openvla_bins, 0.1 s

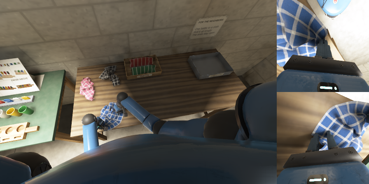R -152 169 894, -21 59 78, -80 36 -49, 28. L -292 274 842, 0 48 88, -56 73 -39, 3. Base. Camera 885, 0 -48 -88

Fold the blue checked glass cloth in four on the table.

129 128 128 128 128 128 68 129 127 127 128 128 128 10 128 128 128
